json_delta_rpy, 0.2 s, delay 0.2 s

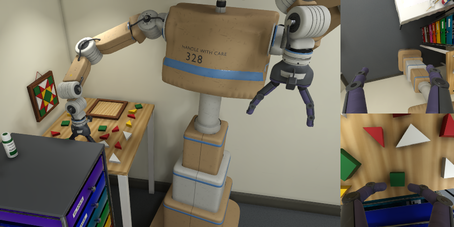R 301 -501 40, 0 0 -100, 0 100 0, 41, tips 0 -29 130, 0 29 131. L 410 257 480, 0 0 -100, 0 -100 0, 126, tips 0 75 146, 0 -74 147. Base. Camera 1058 190 840, -80 -29 -53, -36 93 3

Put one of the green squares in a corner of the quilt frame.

{"left": {"position": {"x": -0.4, "y": 0.0, "z": 0.2}}}
